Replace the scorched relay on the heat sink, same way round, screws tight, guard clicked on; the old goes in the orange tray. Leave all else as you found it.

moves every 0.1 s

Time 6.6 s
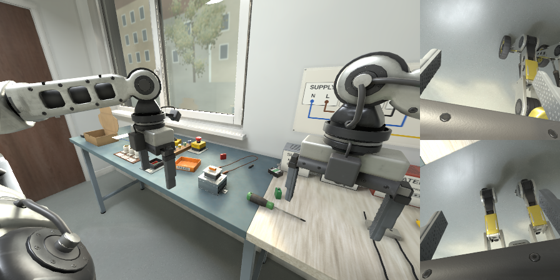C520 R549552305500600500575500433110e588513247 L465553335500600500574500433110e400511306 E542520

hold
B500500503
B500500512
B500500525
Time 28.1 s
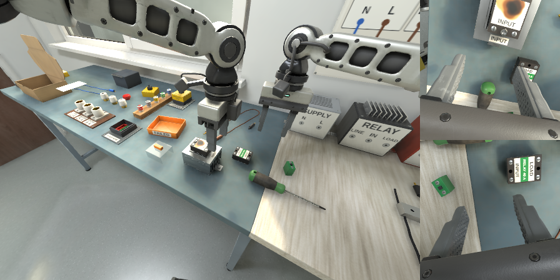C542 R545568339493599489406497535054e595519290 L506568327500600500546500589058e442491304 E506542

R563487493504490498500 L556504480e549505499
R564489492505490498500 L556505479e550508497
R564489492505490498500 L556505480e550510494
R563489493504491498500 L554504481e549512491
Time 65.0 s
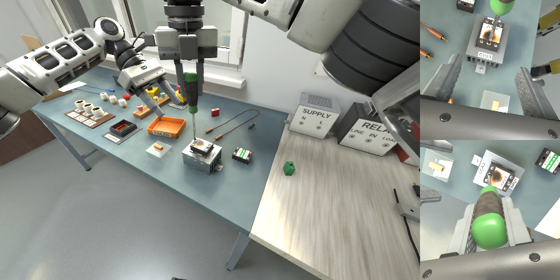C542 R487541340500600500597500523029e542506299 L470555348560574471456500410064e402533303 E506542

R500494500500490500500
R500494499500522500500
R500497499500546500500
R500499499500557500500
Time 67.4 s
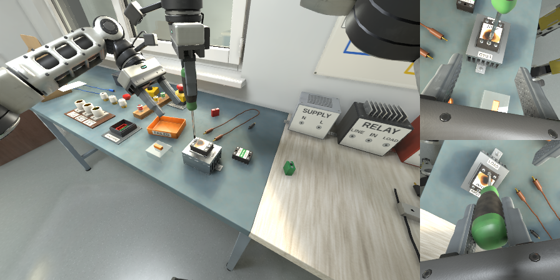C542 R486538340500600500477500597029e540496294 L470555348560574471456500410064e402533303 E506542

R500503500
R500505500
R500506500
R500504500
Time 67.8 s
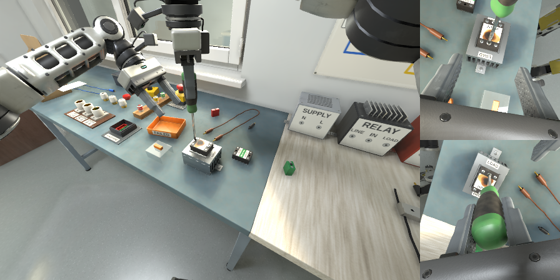C542 R486540340500600500482500598029e540496294 L470555348560574471456500410064e402533303 E506542

hold
hold
R500502500500478500500
R499502500500455500500
R499502500500444500500
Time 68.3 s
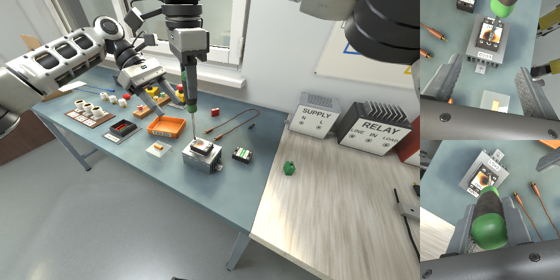C542 R486540340500600500453500588029e541497294 L470555348560574471456500410064e402533303 E506542

R500502500500443500500
R500502499500443500500
R500502499500443500500
R500502499500443500500
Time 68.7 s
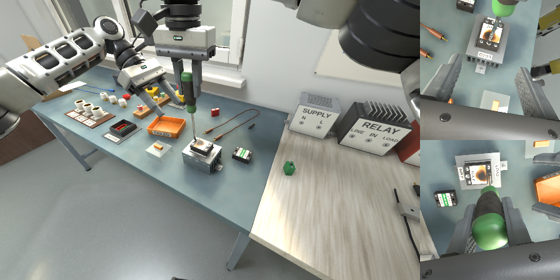C542 R486540340500600500403500525029e541499296 L470555348560574471456500410064e402533303 E506542

R500502500500443500500
R500502500499443500500
R501502500500443500500
R501502499500443500500
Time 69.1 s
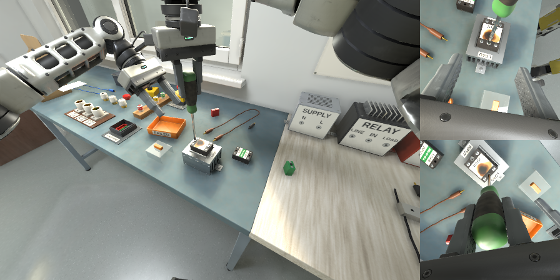C542 R486540339500600500416500446029e542501297 L470555348560574471456500410064e402533303 E506542

R501502500500443500500
R501502500499443500500
R501501500499443500500
R501501500500443500500
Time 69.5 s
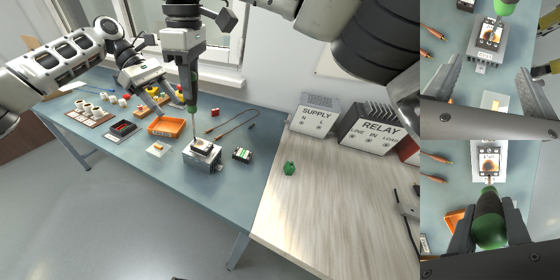C542 R486540339500600500483500401029e543503297 L470555348560574471456500410064e402533303 E506542

R501501501500443500500
R501501501499444500500
R501501501499444500500
R500501501500444500500
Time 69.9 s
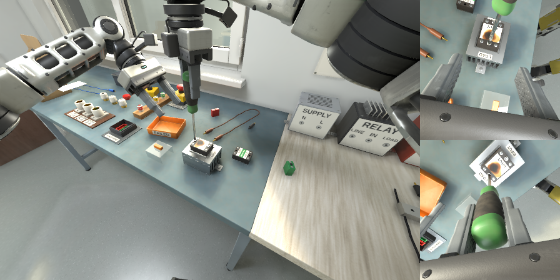C542 R487540340500600500562500421029e543504298 L470555348560574471456500410064e402533303 E506542

R500501501500444500500
R500501501500444500500
R500500501500448500500
R500496501500467500500
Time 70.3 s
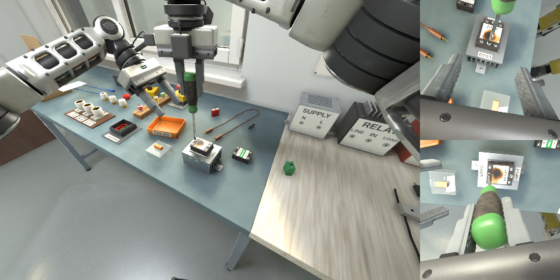C542 R487540340500600500599500490029e543506299 L470555348560574471456500410064e402533303 E506542

R500492500500491500500
R500492499500521500500
R501496498500544500500
R503499498500554500500
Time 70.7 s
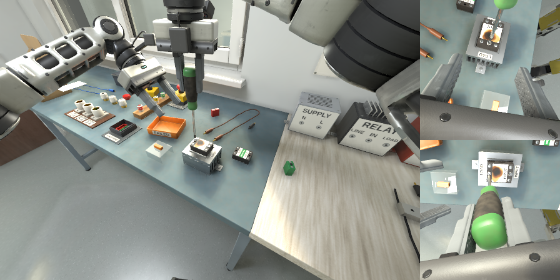C542 R487538340500600500595500468029e542504298 L470555348560574471456500410064e402533303 E506542

R504499498500556500500
R504499497500556500500
R504499496500556500500e508492498
R505499495500556500500
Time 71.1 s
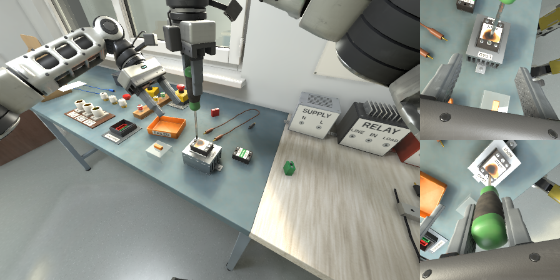C542 R489538338500600500541500409029e545502298 L470555348560574471456500410064e402533303 E506542

R506499495500556500500
R506500496500556500500
R506500496500556500500
R506500496500556500500
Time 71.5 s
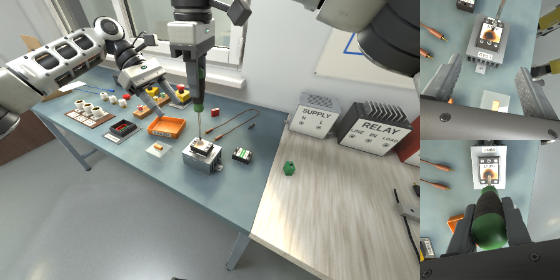C542 R491538336500600500461500408029e549500297 L470555348560574471456500410064e402533303 E506542

R506500496500556500500
R506501497500556500500
R505501497500556500500
R505502498500556500500
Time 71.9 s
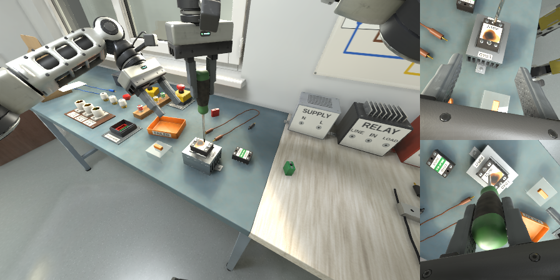C542 R494538335500600500406500466029e552498296 L470555348560574471456500410064e402533303 E506542

R505502498500555500500
R505502498500555500500e505490494
R504501499500556500500
R503500500500556500500
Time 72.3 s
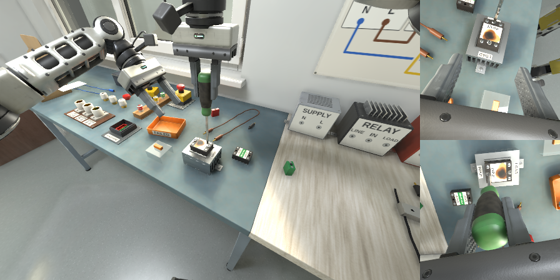C542 R496539334500600500411500546029e555494294 L470555348560574471456500410064e402533303 E506542

R502500500500556500500
R502500500500556500500
R501500501500552500500
R500502500500533500500
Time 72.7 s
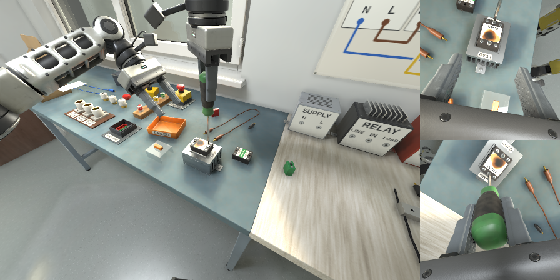C542 R497539335500600500471500596029e554490292 L470555348560574471456500410064e402533303 E506542

R500503500500513500500
R500505500
R500507500
R500505500
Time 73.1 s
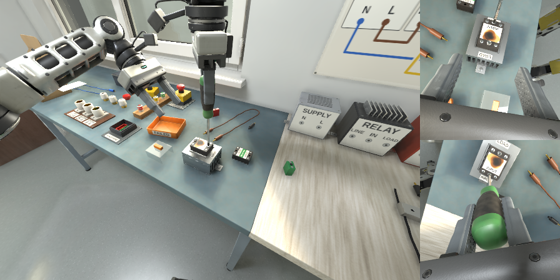C542 R496541334500600500483500598029e554490292 L470555348560574471456500410064e402533303 E506542

hold
hold
R500503500500475500500
R499503500500451500500
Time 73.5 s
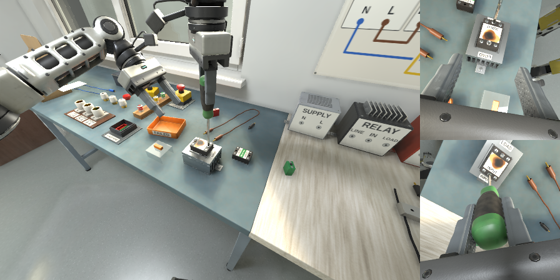C542 R496541334500600500460500592029e555491292 L470555348560574471456500410064e402533303 E506542

R499503500500441500500
R500503500500440500500
R500503499500439500500
R500502499500440500500 L500500500
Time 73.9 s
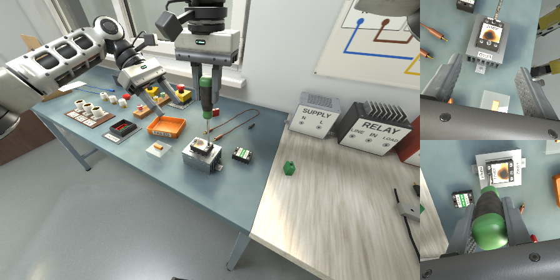C542 R496541334500600500404500529029e556495295 L470555348560574471456500410064e402533303 E506542

R500502499500440500500
R500502499500439500500
R501502500500439500500
R501502500500440501500e503506503
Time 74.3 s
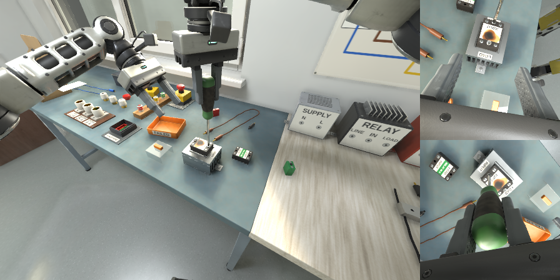C542 R496541334501600500417500445029e557499297 L470555348560574471456500410064e402533303 E506542

R501502500500440501500
R501502500500440500500
R501502500500440500500
R501502501500440500500
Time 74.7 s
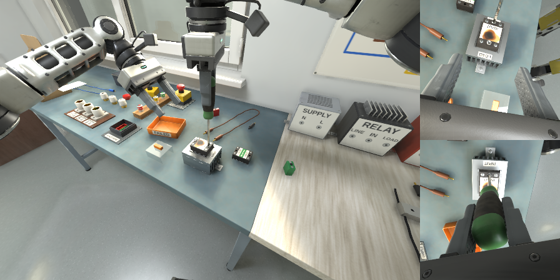C542 R497541333500600500489500401029e558502298 L470555348560574471456500410064e402533303 E506542

R501502501499439500500
R500502501499439500500
R500502501500440500500
R500502501500440500500e501498499
